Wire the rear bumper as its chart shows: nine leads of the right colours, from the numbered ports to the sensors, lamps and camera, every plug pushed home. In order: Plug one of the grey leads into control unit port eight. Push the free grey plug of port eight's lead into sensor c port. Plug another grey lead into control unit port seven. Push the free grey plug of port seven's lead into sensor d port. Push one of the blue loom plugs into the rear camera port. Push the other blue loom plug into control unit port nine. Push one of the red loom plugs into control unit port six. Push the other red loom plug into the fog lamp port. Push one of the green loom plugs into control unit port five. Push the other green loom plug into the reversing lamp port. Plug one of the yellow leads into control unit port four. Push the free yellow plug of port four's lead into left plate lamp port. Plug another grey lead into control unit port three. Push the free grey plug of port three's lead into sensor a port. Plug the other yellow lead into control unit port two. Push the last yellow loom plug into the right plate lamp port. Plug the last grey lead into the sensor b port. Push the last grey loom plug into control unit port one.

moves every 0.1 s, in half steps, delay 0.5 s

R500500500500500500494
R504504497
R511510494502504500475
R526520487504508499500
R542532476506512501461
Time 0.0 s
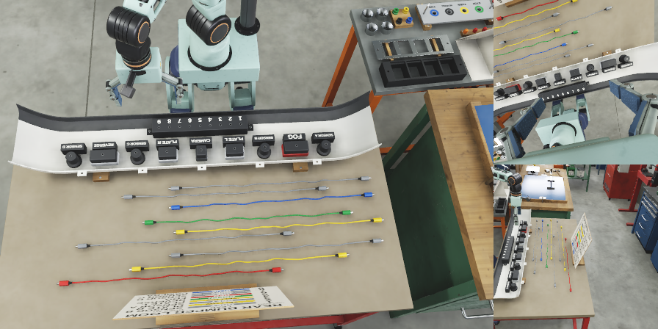C566 R450756406500600500400500492138e483689486

R561548466508516500500
R577560457510520500460
R586568451512524498467
R592572448512526498464
R592574448512526498500
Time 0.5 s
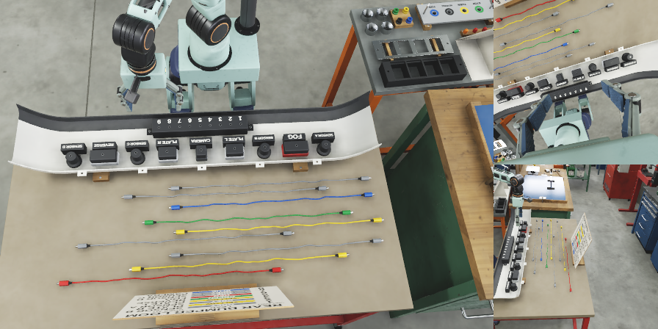C566 R455760403500600503400500497106e481689484

R596576449511526496483
R596574449509526494500
R594574447509528494492
R590572450511526494500e496552407
R586568451509524494500
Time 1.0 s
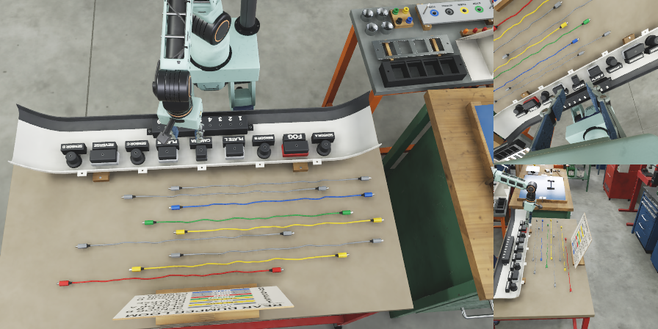C566 R476776391502599514401499517045e473692470

R577562457507522495500
R563550465505520495500
R542534476503514495500
R525520483502508498500
R513510491500504498500
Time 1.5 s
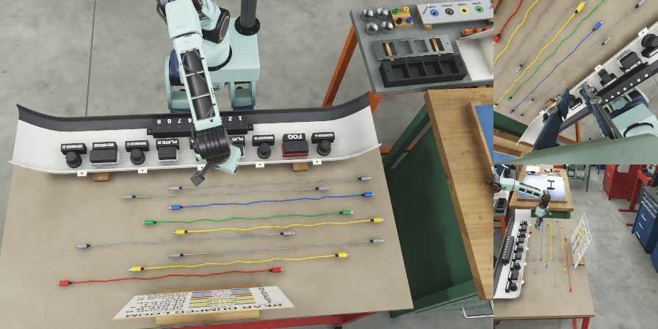C566 R501796377510597524408499540031e470704444

R504504497500502498500
hold
hold
hold
B495500500
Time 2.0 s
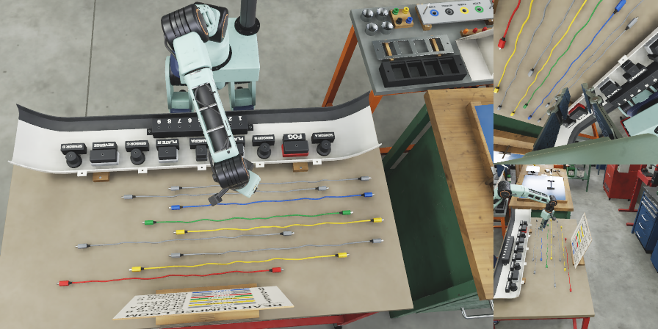C566 R514807370515595527414499552031e474715429

B482501500
B466502500
B454503500
B449503501
B451503501
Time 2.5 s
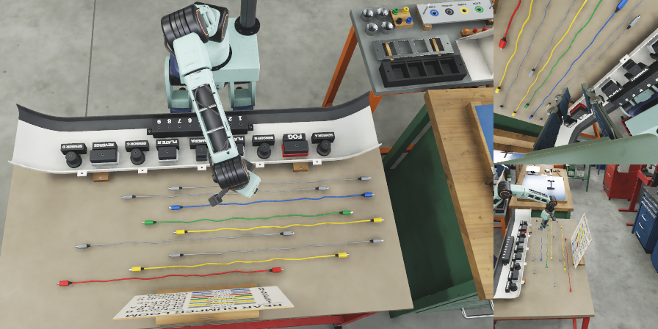C566 R514807370516595527415500552031e474715430

B460502500
B475501500
hold
hold
hold
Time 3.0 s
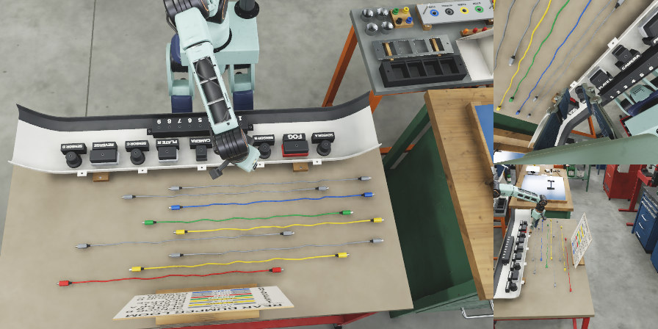C566 R514807391516595527415500552031e474715448

hold
hold
hold
R510500500502504500500
R524500499504508497500
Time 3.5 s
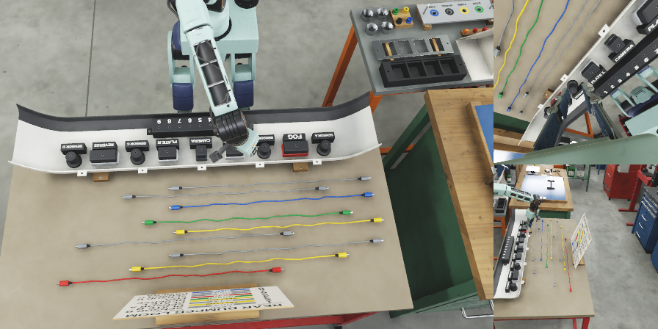C566 R514807400516595527415500552031e473715459

R548502497506514497500
R571504496507520495500
R597506495511526492500
R613506494512532489500
R625506494511536486500
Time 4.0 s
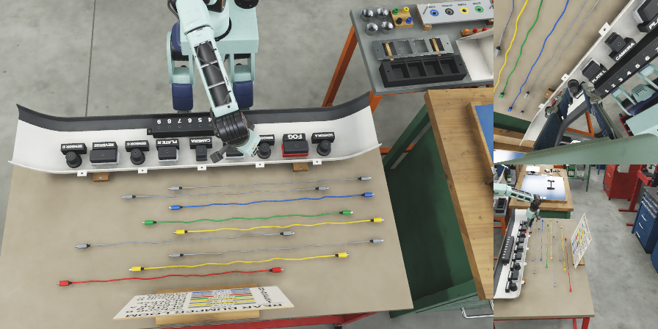C566 R516807400517595527416500554031e474715459

R631506495511538484500
R635504494511538484500e529524482
R633504493509538484500
R633504491507538482500
R631504491505536483500
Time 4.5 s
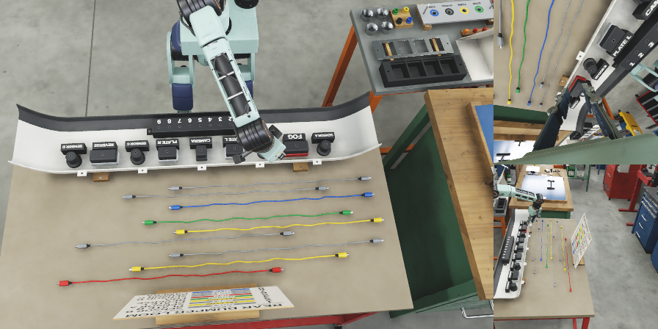C566 R540808399530590530430499572031e481720454

R635506492505536483500
R631512491505536483500
R617538492502534481500
R594568492501530484500
R556596495500524488500
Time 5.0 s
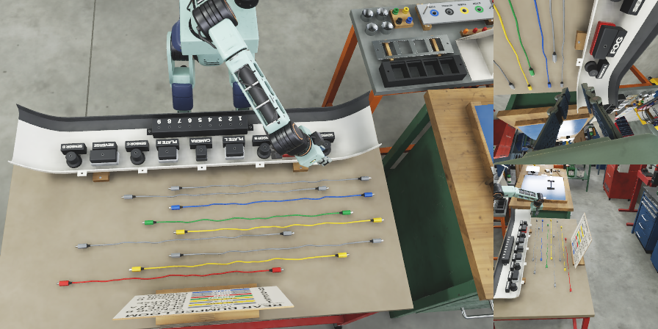C566 R576810397552582524459499591031e491726449

R522608500498514492500e494556469
R510600500e494558471
R512578500498504498500e506550478
R515554501
R508530500
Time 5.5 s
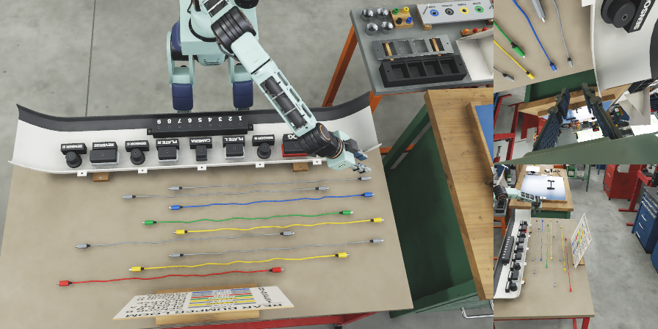C566 R607821395568572509488499599031e502734446

R502512500
R500504500
hold
hold
hold
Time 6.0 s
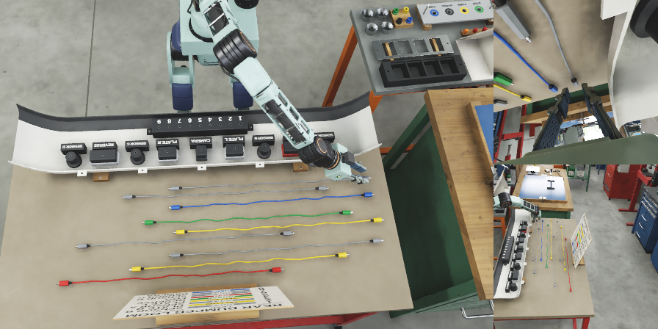C566 R611843395571571505493500600031e504748440

R502502502500498500497
R505504503
R505508503500498500493
R507512503500498500494
R507514503
R506514501
R504510499
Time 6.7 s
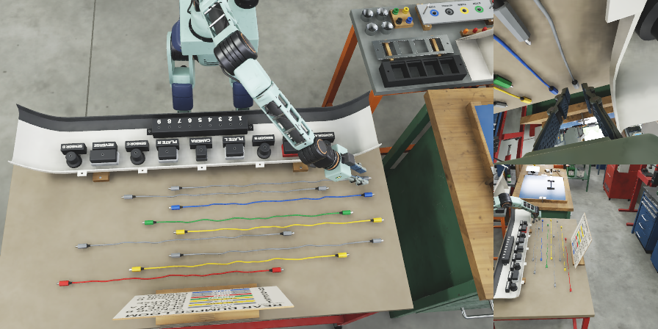C566 R611843395571571505492500600031e504749440

R502506500
hold
R500500500500500500478
hold
hold
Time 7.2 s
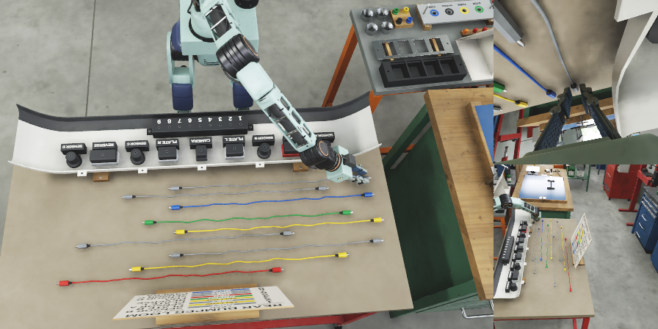C566 R613847396570571506491500600022e506752439

hold
hold
hold
hold
hold
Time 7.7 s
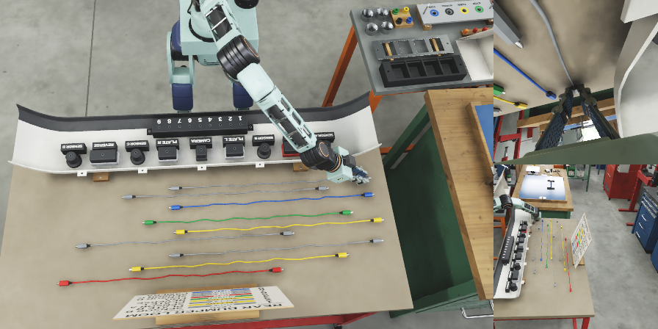C566 R613847396570571506491500600015e506752439

R496490501
R492478500
R485458499
R481440498
R484416499501498506500
R484396499501498514500
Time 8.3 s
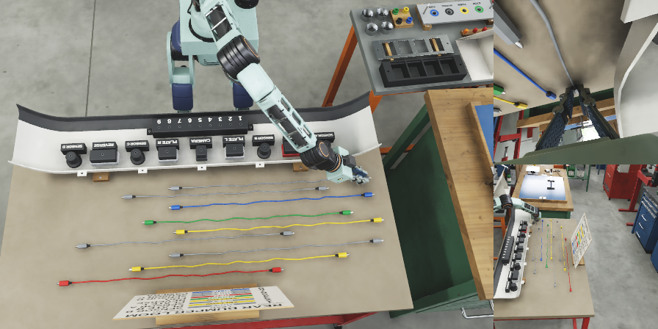C566 R613847396570571506491500600014e506752439

R474386505498498523500
R457394510497500529500
R424426519496500533500
R395466526497500535500
R377490530498500533500e473438548
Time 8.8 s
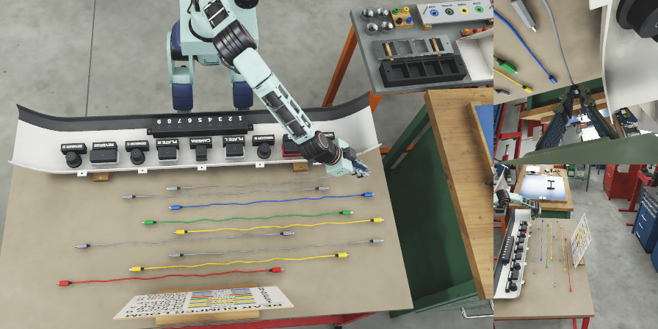C566 R609831395569573506491500600014e503742442

R374498531500500533500
R374502531500500533500
R372502531498500533500
R372502531498498533500
R372502531498498533500
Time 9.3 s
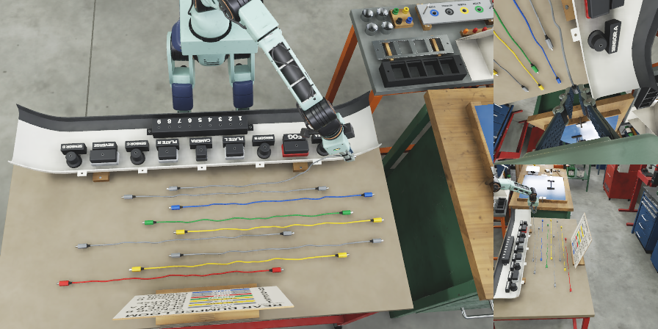C566 R589811400546589503492501600014e506719459

R372502531499500535500
R372502533499500537500
R372502531499500537500
R375502530499500535500
R372500531499500537500e488484531
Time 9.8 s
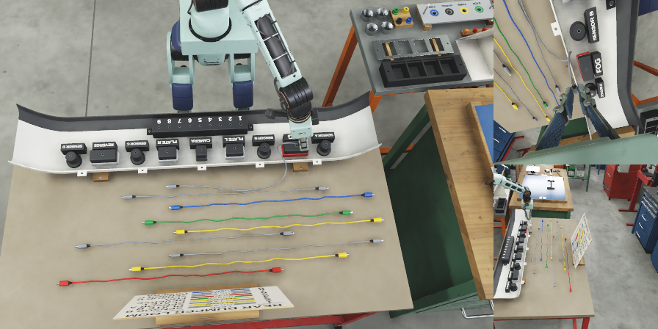C566 R551811409517599501492501600014e498704475

R372500531497500537500e487486527
R372500531497500539500
R372500531497500539500
R375500530499500539500
R372500531499500539500
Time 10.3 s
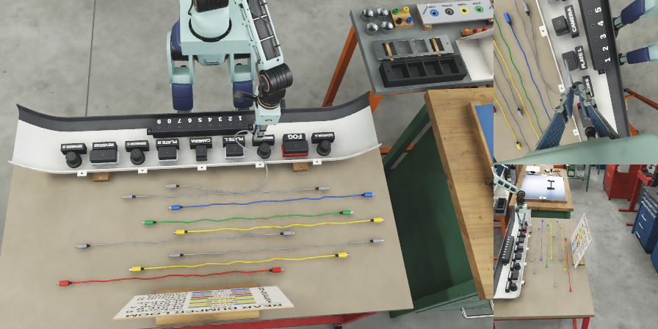C566 R520811417488599499492500600014e496698484

R374500531497500539500
R375502530497500539500
R389514526497500535500
R408530522497500529500
R446548515500500518500
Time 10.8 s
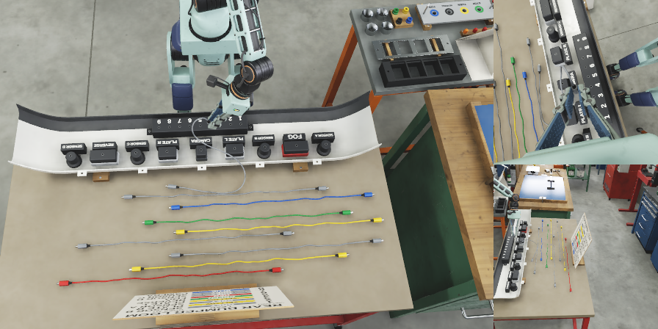C566 R486811425456590497492500600014e493695491

R479560506
R496552503
R500530500
R500514500
R500504500
